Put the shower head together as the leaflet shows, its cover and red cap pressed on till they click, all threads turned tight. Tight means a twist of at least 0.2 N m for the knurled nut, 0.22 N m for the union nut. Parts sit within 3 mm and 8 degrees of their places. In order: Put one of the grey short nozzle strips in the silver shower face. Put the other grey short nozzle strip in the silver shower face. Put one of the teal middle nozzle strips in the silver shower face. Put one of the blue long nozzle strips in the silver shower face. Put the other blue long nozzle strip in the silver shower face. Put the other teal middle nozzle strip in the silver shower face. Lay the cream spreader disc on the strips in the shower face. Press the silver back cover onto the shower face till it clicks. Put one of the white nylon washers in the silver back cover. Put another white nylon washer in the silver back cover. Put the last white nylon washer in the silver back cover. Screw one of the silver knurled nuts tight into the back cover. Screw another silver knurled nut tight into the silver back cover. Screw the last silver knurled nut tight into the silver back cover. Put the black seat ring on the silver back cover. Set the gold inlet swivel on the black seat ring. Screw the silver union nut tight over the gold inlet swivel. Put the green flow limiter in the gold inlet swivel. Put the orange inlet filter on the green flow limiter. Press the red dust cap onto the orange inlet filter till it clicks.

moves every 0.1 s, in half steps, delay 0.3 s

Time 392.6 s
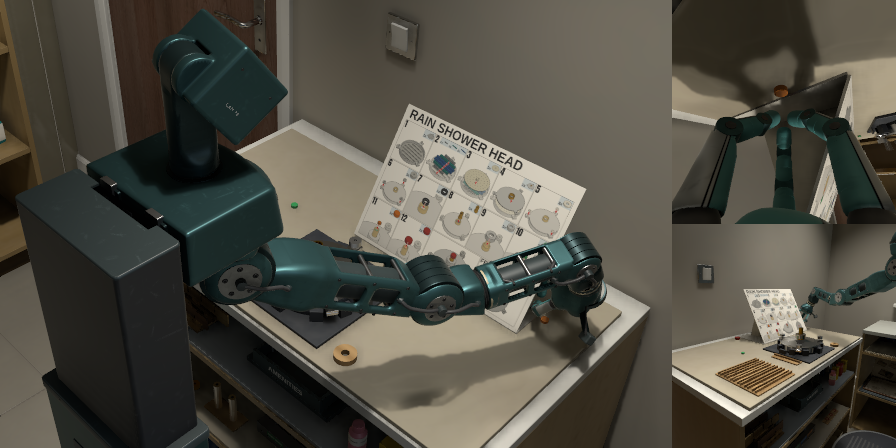C538 R605781558475578557409460515011t500486653i512507652m488507652e541731507

R502518479
R502506466
R500502460
R500502460
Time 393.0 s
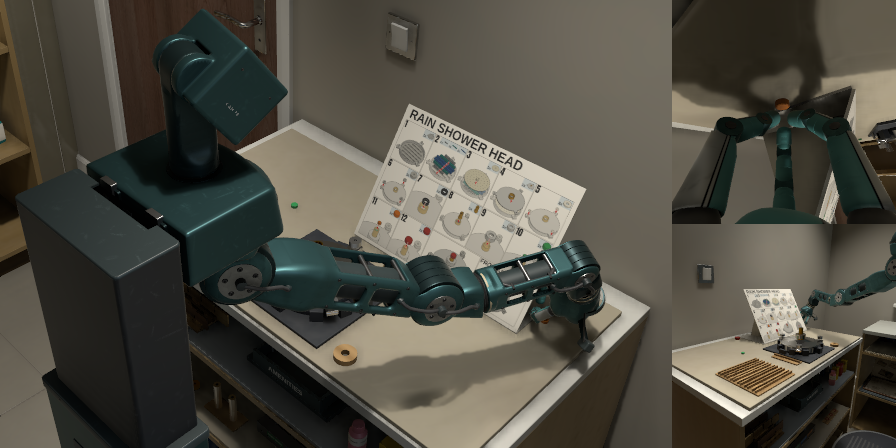C538 R606786557475578557410460515011t500486653i512507652m488507652e541732506

R503502460
R502500463
R502492469t500498500
R499484478
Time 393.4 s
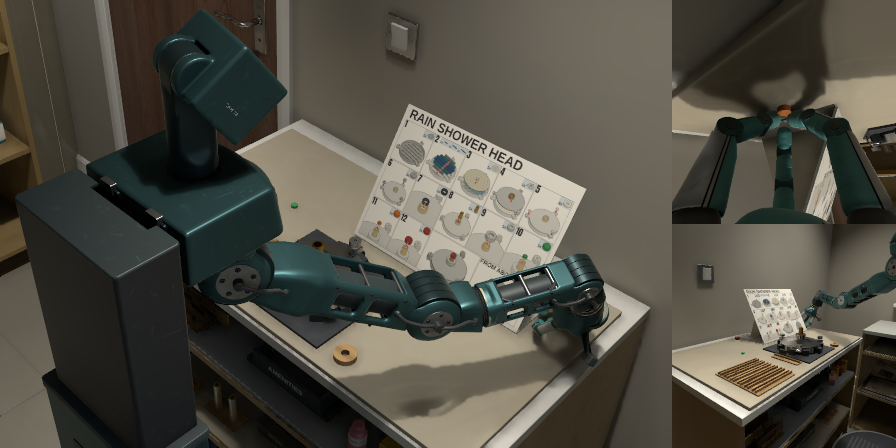C538 R606786549475578557409460515010t500487652i512507652m488507652e541736501

R498476491
R498474504t500501500
R499480506t500501500
hold
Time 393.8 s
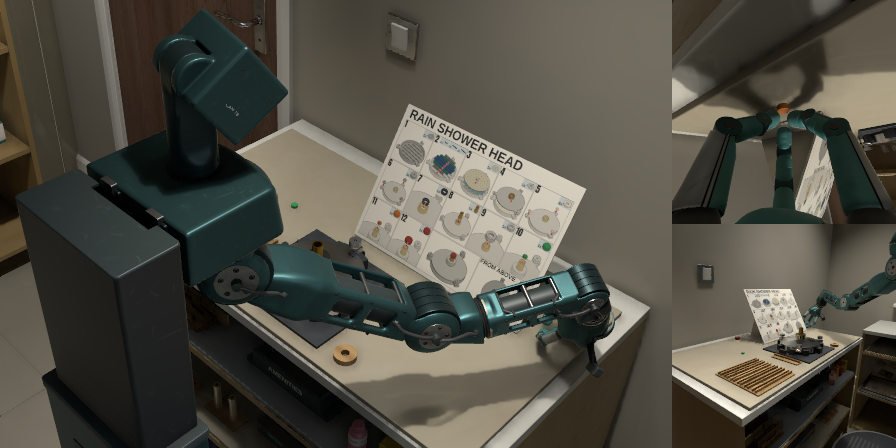C538 R606784543475578557409460515012t500485652i512507652m488507652e540738498

hold
hold
R500482500
R498460501
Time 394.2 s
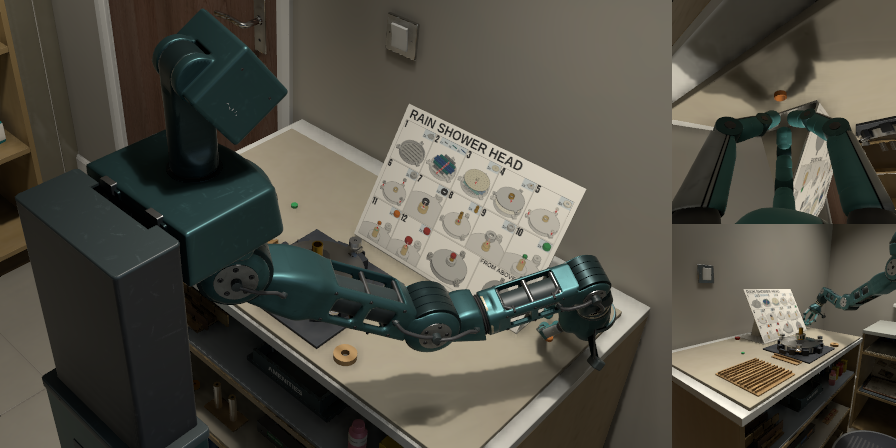C538 R606781543475578557409460515011t500486652i512507652m488507652e541737499

R489436506499498498500
R474422512499494496500
R446438521496490491500
R416466531493486488500
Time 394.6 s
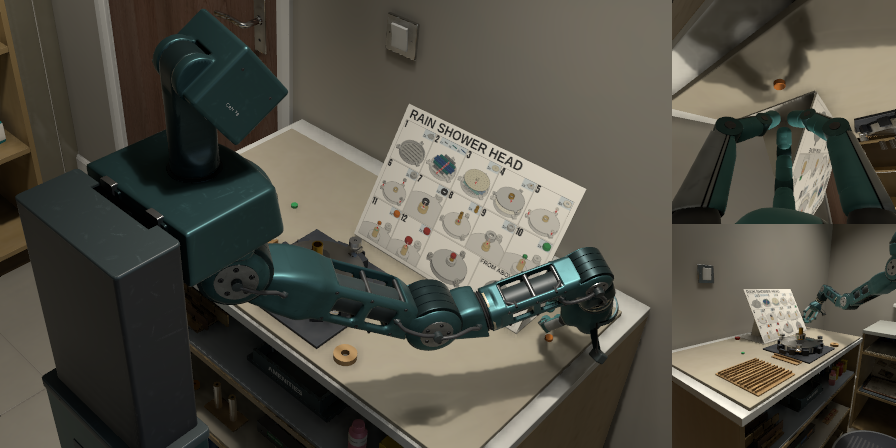C538 R605773544475579557409461514011t500486652i512507652m488507652e541736499

R402486539495484486500
R398496541495482486500
R397500539493482488500
R399502538493482488500
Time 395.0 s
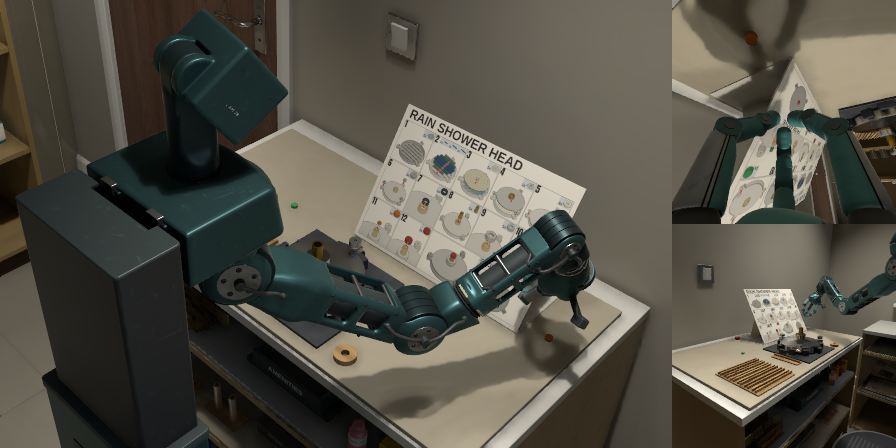C538 R589763550478583552405470508011t500486652i512507652m488507652e533747504

R400502540493480488500
R400502540493480488500
R399502538493480488500
R402506536492482489500
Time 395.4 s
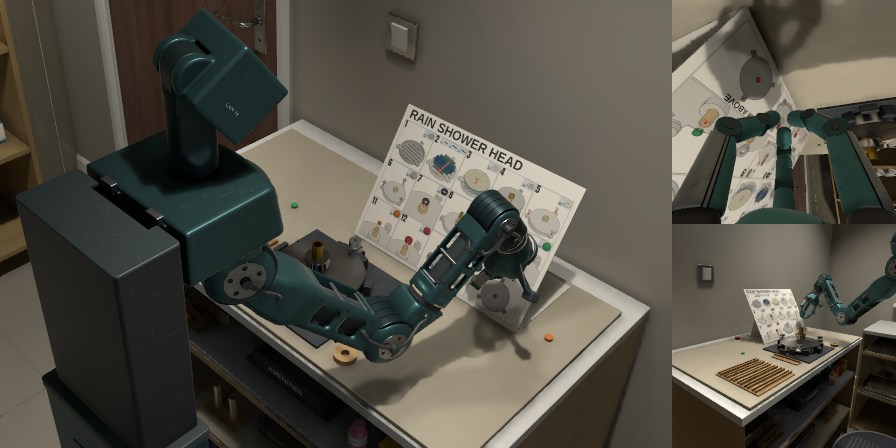C538 R567763558481588544402481496011t500486652i512507652m488507652e521757510

R417522532493484490500
R436540525495488494500
R465544514498492497500
R491538504
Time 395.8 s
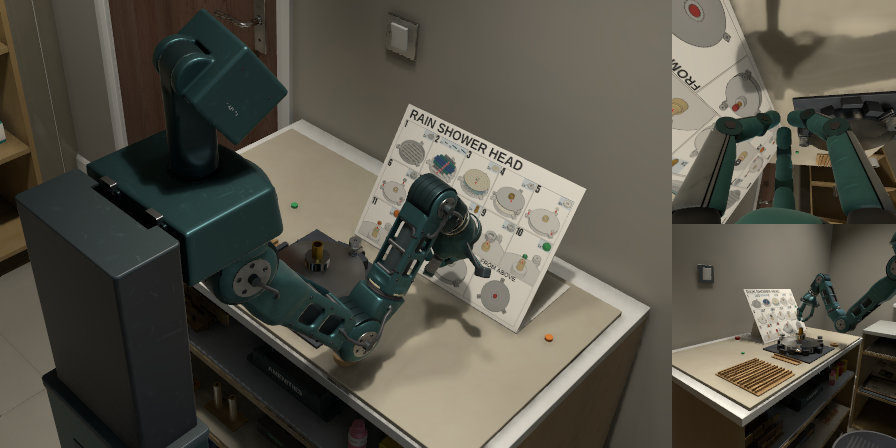C538 R547766566484592537402490484011t500486652i512507652m488507652e508763516

R500522500
R502508499
hold
hold
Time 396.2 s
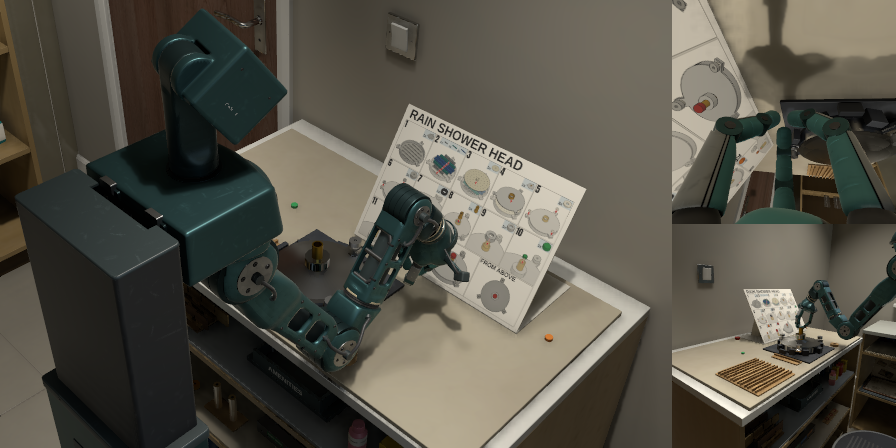C538 R542773568484592535402491480011t500486652i512507652m488507652e502768514

Rt500499500i501501500
Rt500490504i509505504m491505504
Rt500467507i529517507m471517507
Rt500446504i548528504m452528504
Rt500444497i551529497m449529497
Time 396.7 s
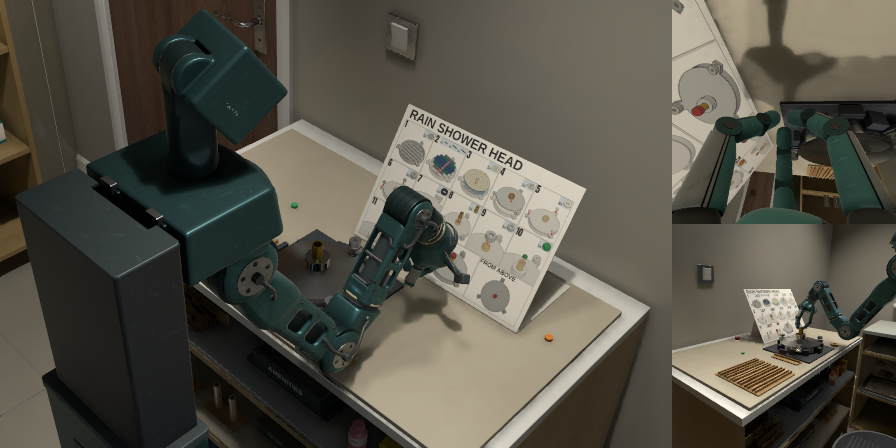C538 R542774568484592535402491480022t500480654i516509654m484509654e502768514

Rt500460493i536521493m464521493
hold
hold
hold
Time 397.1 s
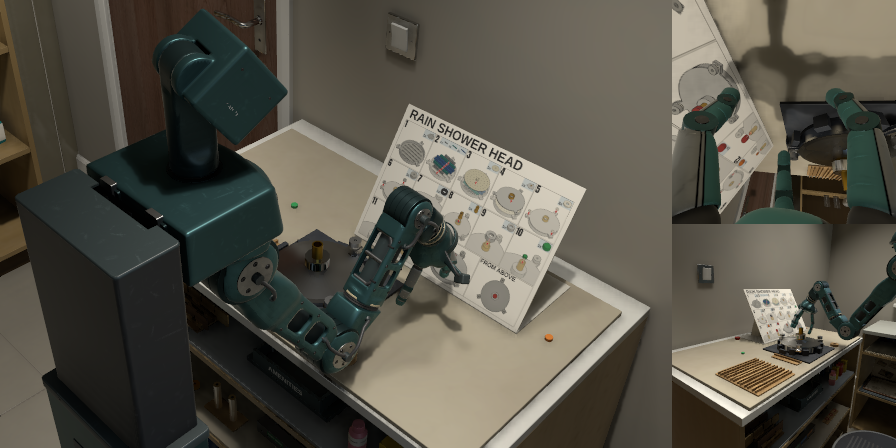C538 R542774568484592535402491480136t500422655i566538656m434538656e502768514

hold
hold
R498480501t500507500i498499500m502499500
R495462506t500512500i493496500m507496500
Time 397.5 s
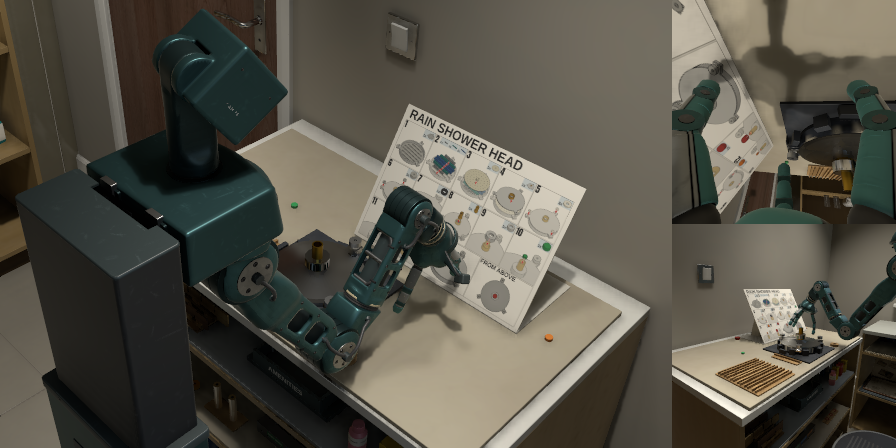C538 R542774568484592535402491480148t500415652i573542653m427542653e502768514

R474460532496492495500t500512500i490494500m510494500
R448470561493484490500t500509500i490494500m510494500
R433482577492482489500t500506500i491495500m509495500
R429492583492480489500t500505500i490494500m509495500
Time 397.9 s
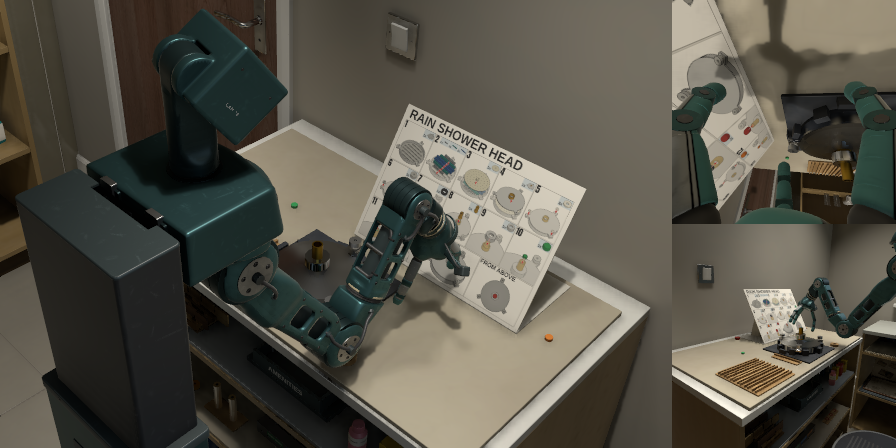C538 R540767570485593534403492478134t500426652i566538653m434538653e503765518

R429498585492478489500t500505500i490494500m509495500
R431500584492478489500t500506500i490494500m509495500
R429500583492478489500t500507500i490494500m509495500
R428500584490478490500t500508500i490494500m510494500
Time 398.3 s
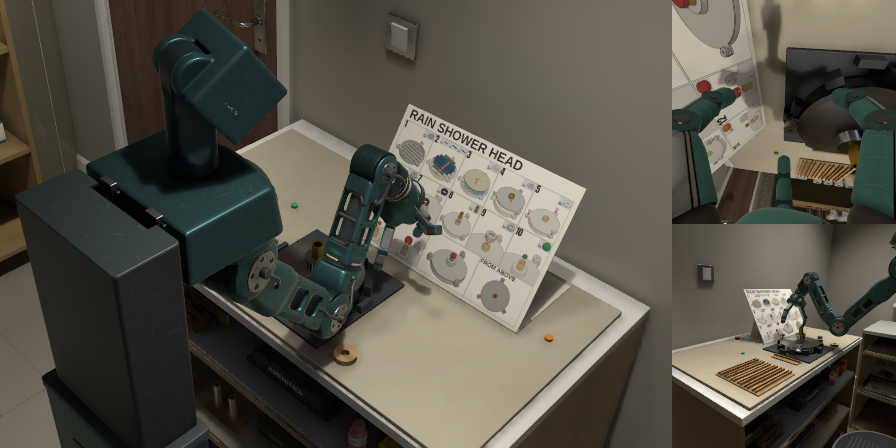C538 R525765588488596525407498464112t500434653i554531653m445532653e495761531

R428500584490478490500t500508500i490494500m510494500
R429500583491478492500t500508500i490494495m510494498
R431500584491478492500t500508500i490494490m510494492
R431498584491478492500t500508500i490494486m510494488
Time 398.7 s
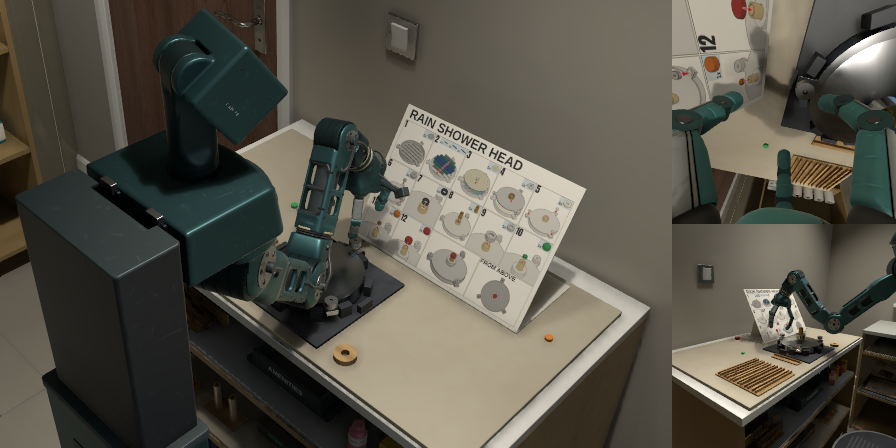C538 R510765607493598516414502449088t500443653i542524653m456525653e485754542

R428498584491478492500t500511496i490494488m510494486
R429502583492480493500t500512492i490494493m510494491
R436514578492480496500t500512488i491495497m509495495
R444526569492482496500t500512487i495497499m508496498
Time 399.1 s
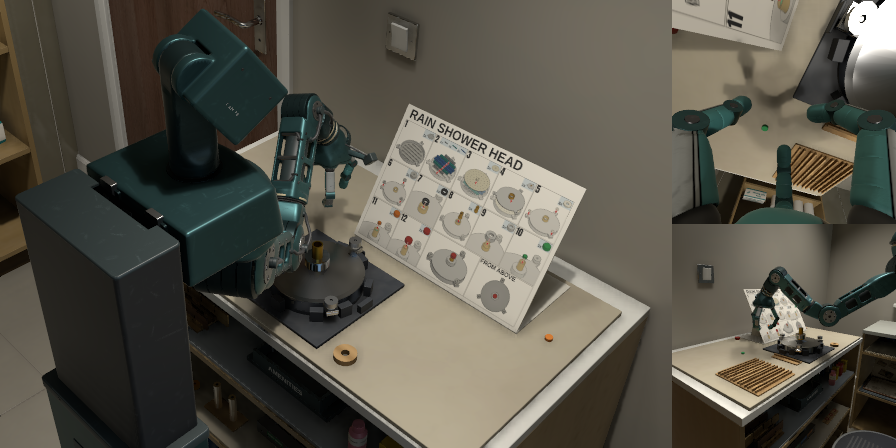C538 R492765627497600506426502433056t500456651i527516638m471517639e476742554

R460550547495488496500t500510491i496498499m505497499
R481574524499494498500t500508496i498499500
R494572509t500506499
R501552502t500505500
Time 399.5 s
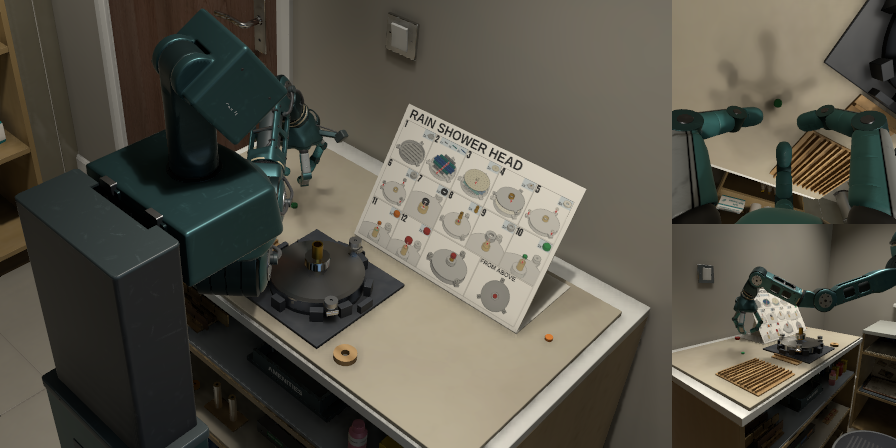C538 R482772639500600499434500425036t500469637i521512636m479512636e469727562

R503530500t500494502i498499499m502499499
Rt500502500i500500501m500500501
Ri501500500
Rm499500501
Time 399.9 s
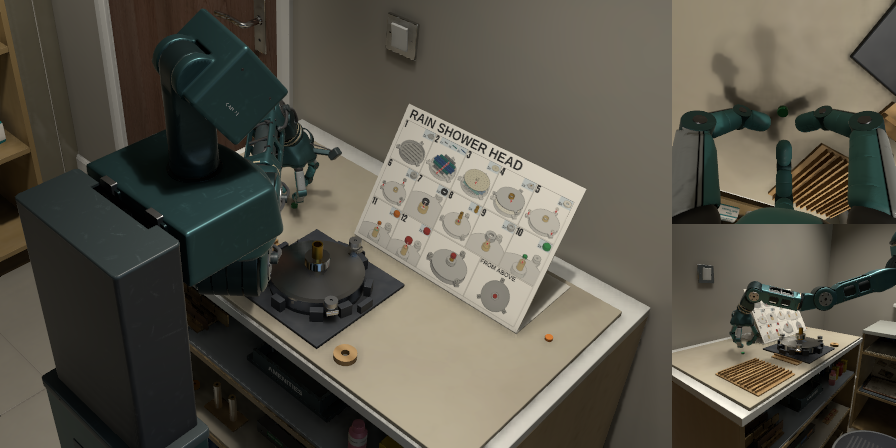C538 R481784640500600499434500425030t500474637i519511636m480511636e469728561

hold
Rt500501500
R500504500500496500500
R500514500500488500500
R503524500500482500500
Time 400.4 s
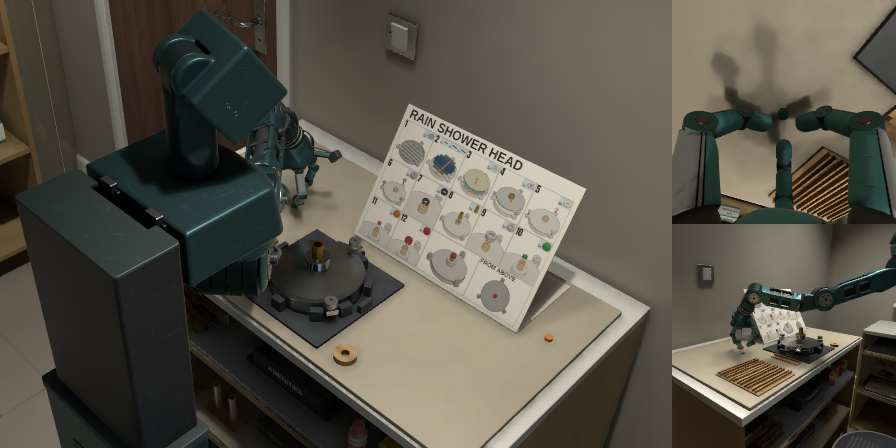C538 R481784640500600500434500425029t500477636i520511636m480511637e469729561

R503532500500484500500
R503534500500488500500
R500524500
R500514500
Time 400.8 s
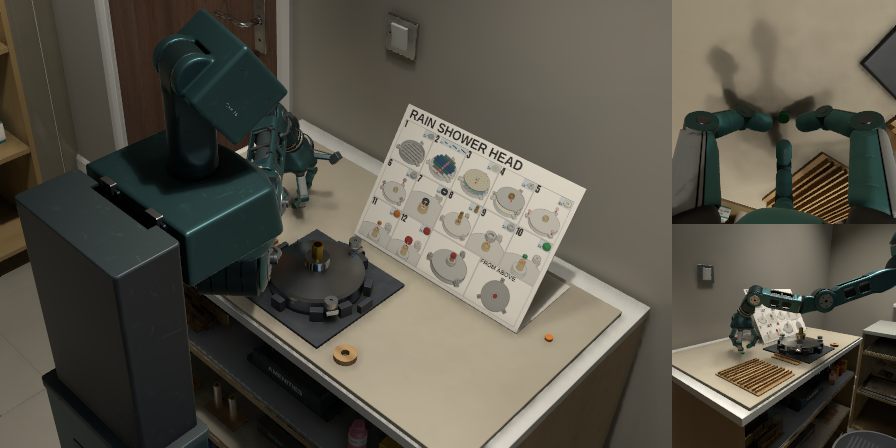C538 R482787641500600500442500419029t500477637i520512636m480511637e470731560

hold
hold
hold
hold
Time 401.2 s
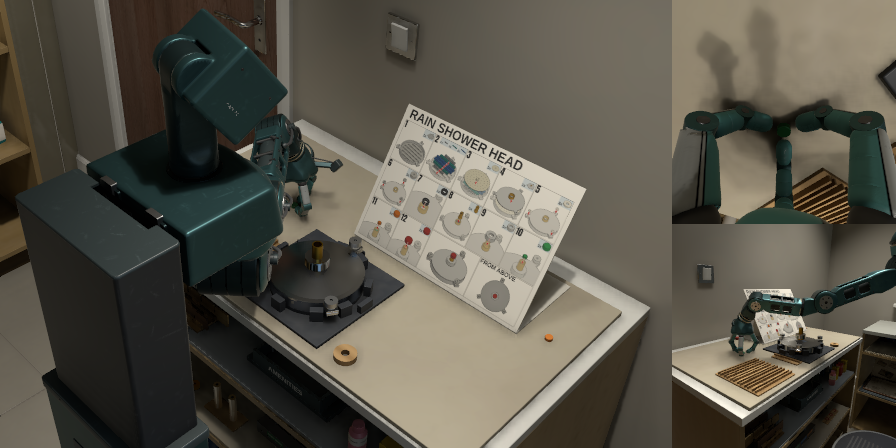C538 R482792641500600500445500417029t500477636i520512636m481511636e470731560

Rt500504500i496498500m504498500
Rt500505500
Ri496498500m504497500
Rt500504500i496498500m504497500
Rt500503500i496498500m504498500
Rt500503500i496498500m504498500
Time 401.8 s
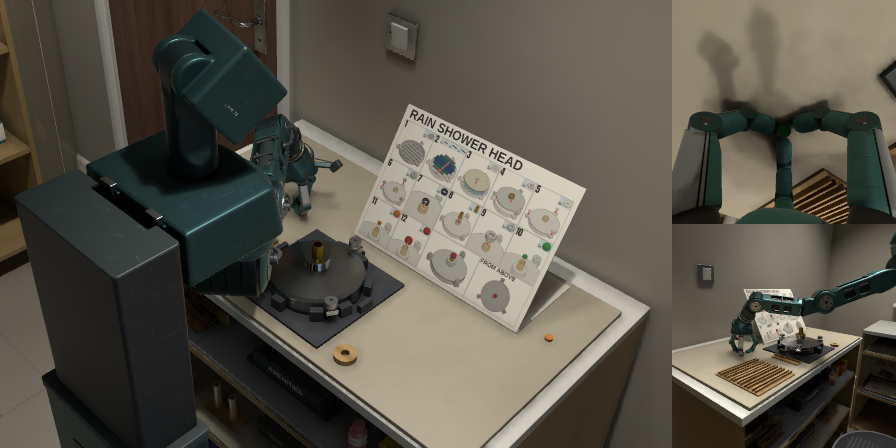C538 R482792641500600500445500417021t500482636i517510636m483510636e470731560

Rt500504500i496498500m504498500
Rt500504500i496498500m504498500
Rt500502500i496498500m504498500
Rt500500499i498499498m502499498
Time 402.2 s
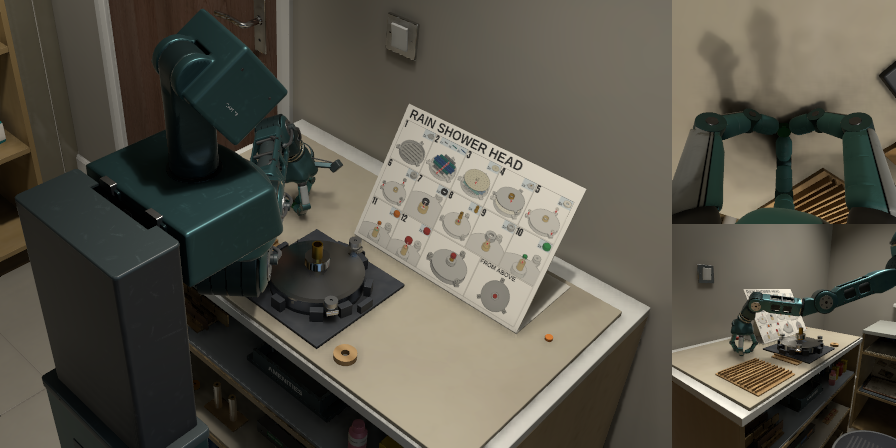C538 R482792641500600500445500417013t500485636i513507636m487507636e470731560

Rt500501498i497498497m503498497
hold
hold
hold
R500500500
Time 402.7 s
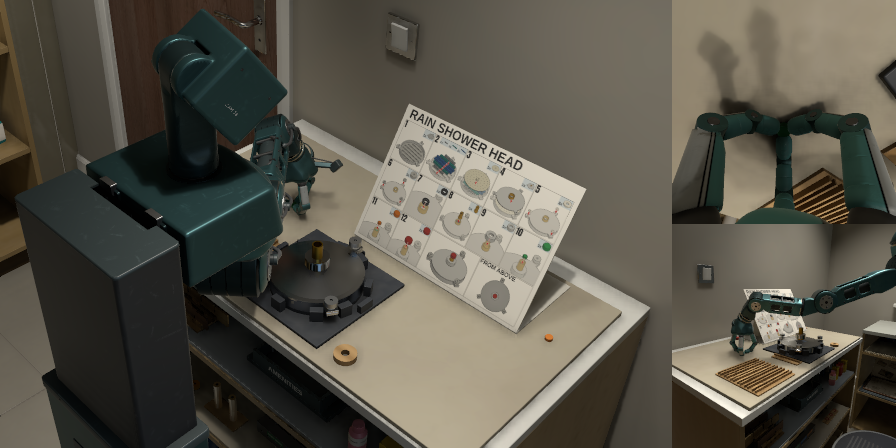C538 R482792641500600500445500417011t500486636i512507636m488507636e470731560

R500488500e500490497
R500472500e500474497
R500456500e500464497
R499452498e499464498
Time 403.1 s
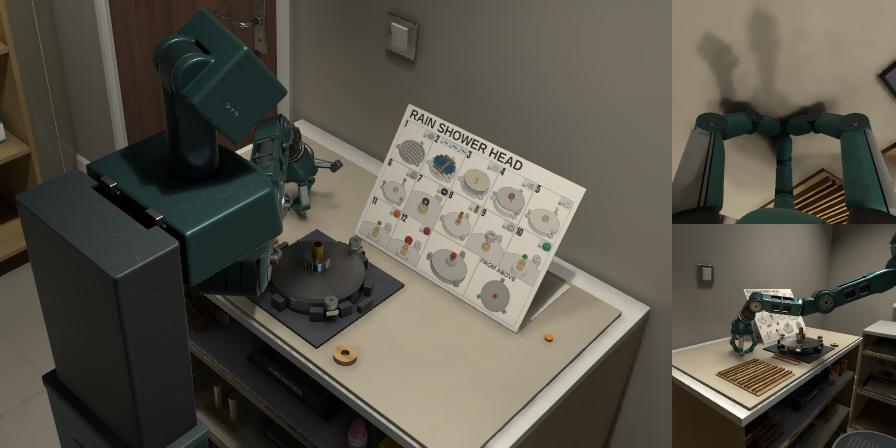C538 R482790641500600500445500417011t500486636i512507636m488507636e470731560

R500456500e500464500
R500464500e500466500
R500466500e502466499
R500468500e502464499
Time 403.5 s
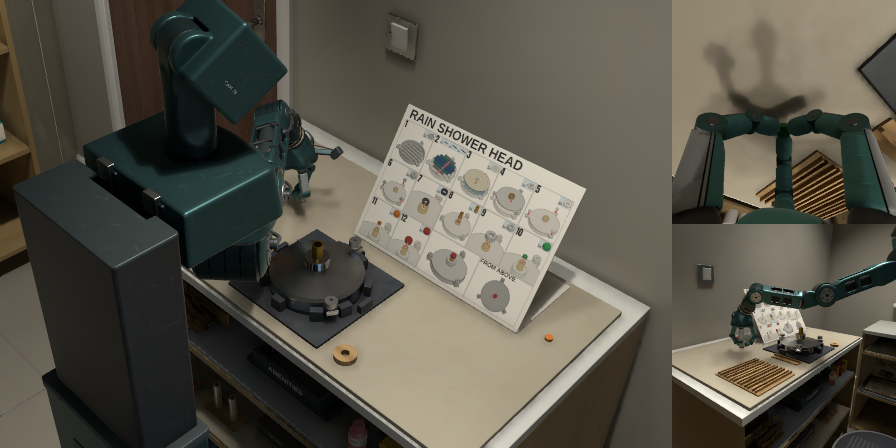C538 R482781641500600500445500417011t500486636i512507636m488507636e470723560

R500468500e500464500
R500474500e500466500
Re500476500
hold
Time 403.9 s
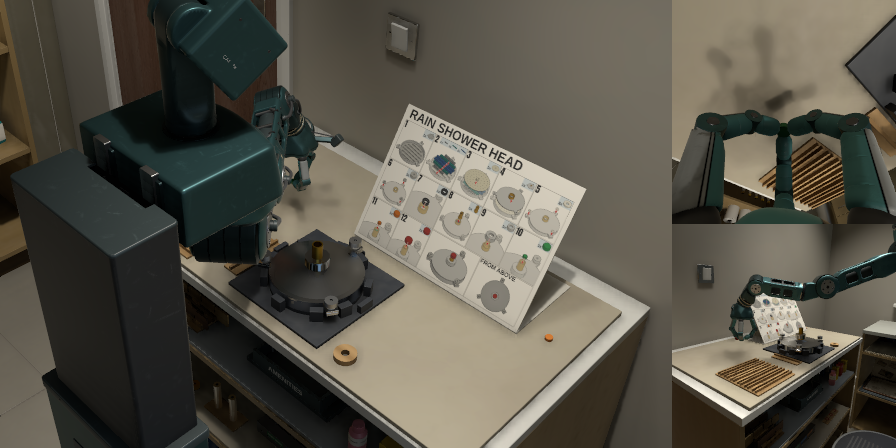C538 R482773641500600500445500417011t500486636i512507636m488507636e470715560

hold
hold
hold
R505494484
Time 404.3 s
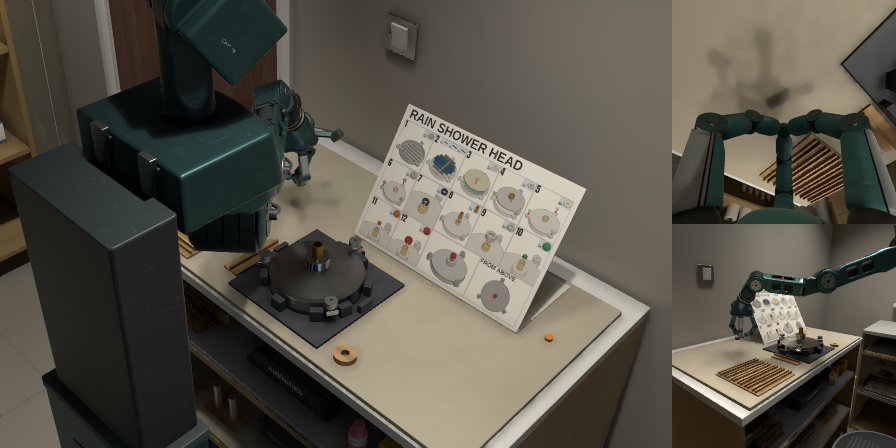C538 R482773641500600500445500417011t500486636i512507636m488507636e470712560

R508490464500502500500
R513490443500504500500
R516484428500504500500
R519482416500504500500
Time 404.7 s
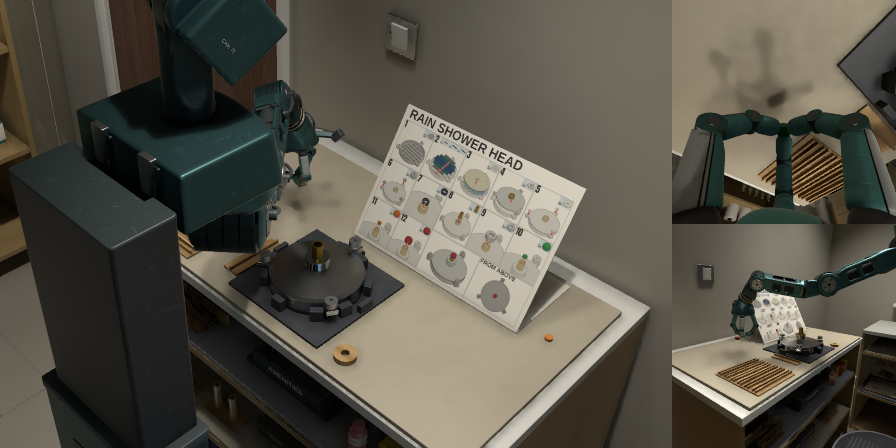C538 R483772637500600500444500417011t500486636i512507636m488507636e470719557

R521480407498506501500
R523480403497506500500
R523480403497506500500
R523480403498506501500
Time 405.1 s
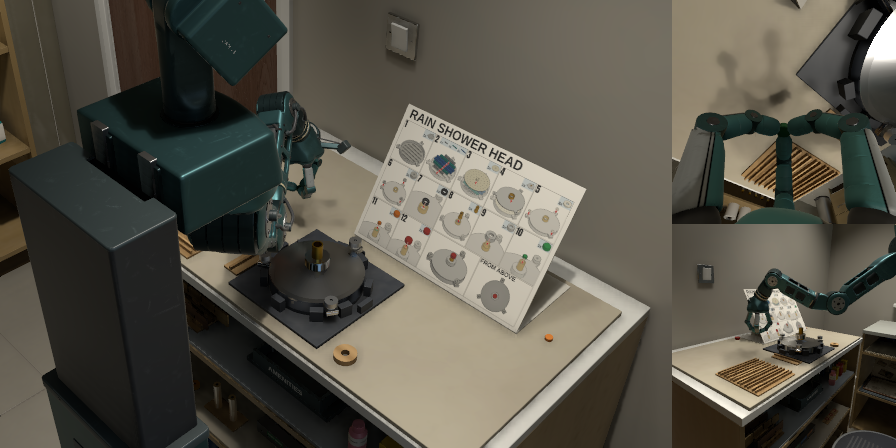C538 R487767617500600501441501420011t500486636i512507636m488507636e472736544

R524478405498506501500
R523478403497506500500
R522480406
R520486413497504500500
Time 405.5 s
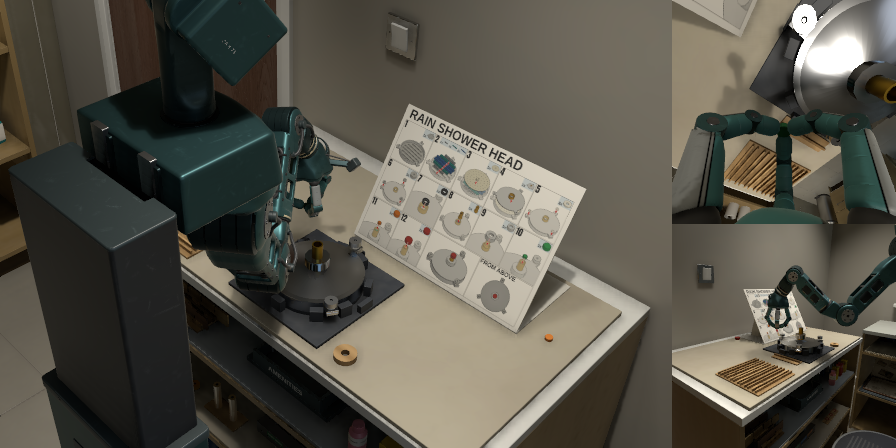C538 R491763598500600501438501422011t500486636i512507636m488507636e473746532

R519492418497506500500
R514508445
R508522477
R502520493
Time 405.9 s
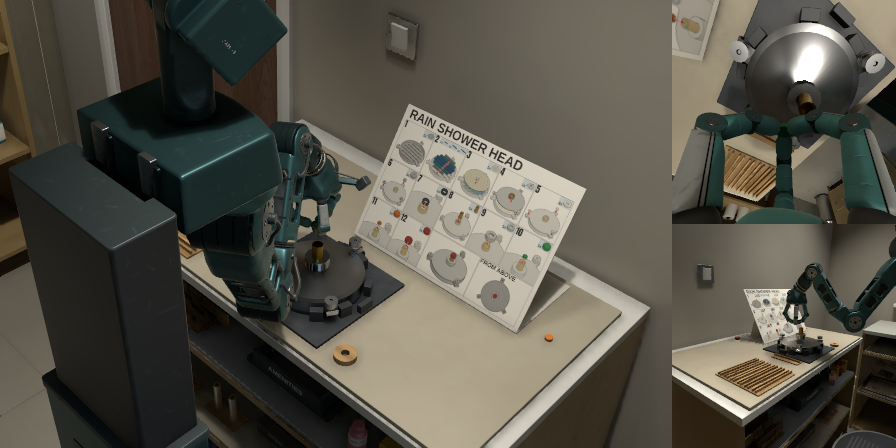C538 R495760578500600501435501424011t500486636i512507636m488507636e475752522

hold
hold
hold
R501504502
